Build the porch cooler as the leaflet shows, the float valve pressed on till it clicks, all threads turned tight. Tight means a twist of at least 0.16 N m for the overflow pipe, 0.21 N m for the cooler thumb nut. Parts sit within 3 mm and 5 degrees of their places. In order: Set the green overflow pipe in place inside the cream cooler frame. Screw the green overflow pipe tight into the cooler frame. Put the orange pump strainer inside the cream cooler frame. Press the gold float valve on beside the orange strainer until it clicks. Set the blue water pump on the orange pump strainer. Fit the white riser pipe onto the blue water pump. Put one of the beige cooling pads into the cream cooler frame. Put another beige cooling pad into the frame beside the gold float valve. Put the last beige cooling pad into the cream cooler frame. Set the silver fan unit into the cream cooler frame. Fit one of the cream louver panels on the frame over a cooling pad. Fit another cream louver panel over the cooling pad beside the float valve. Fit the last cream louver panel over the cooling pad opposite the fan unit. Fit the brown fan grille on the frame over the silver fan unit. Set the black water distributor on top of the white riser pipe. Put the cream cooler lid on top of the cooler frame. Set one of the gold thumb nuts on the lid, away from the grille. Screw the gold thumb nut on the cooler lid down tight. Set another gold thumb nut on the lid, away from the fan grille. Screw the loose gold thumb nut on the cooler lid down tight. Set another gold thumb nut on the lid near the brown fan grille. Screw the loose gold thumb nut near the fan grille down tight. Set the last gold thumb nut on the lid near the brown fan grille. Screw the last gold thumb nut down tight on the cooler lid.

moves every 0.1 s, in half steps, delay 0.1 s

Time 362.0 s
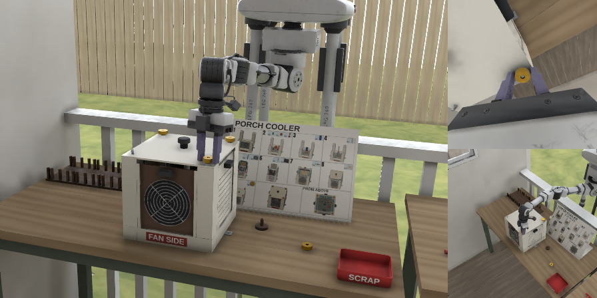C517 R494607562497600493586499449036e511560655

hold
hold
hold
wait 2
R499500502499544497500
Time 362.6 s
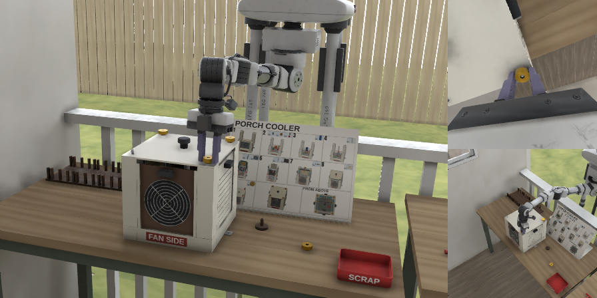C517 R495607562497600493590499456028e512560655

R499500502498588495500
R497500501497612492500
R498500499495614491500
R498500499495614491500
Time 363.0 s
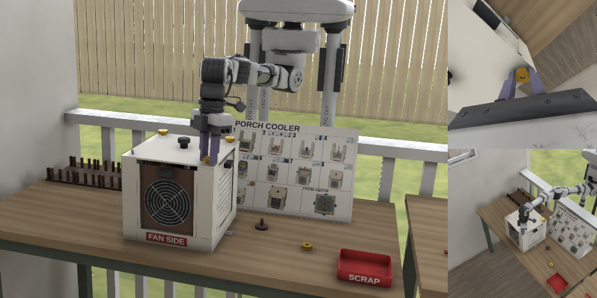C517 R495607562496600494559497420028e512560655

R498500499495614491500
R497500501495614491500
R497500501495614491500
R497500501495614491500
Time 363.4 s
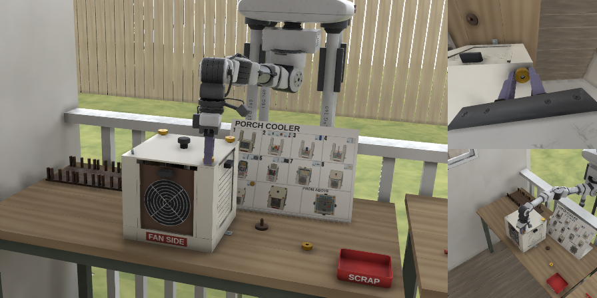C517 R495607562497600494483494402028e513560654

R497500501495614491500
R497500501496614494500
R497500501497612492500
R497500501497612492500
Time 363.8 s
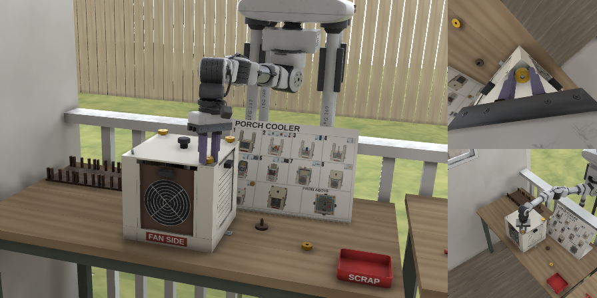C517 R495607562497600493418494444028e512560655

R497500501497614492500
R497500501497614492500
R497498501497614492500
R499498502497614492500
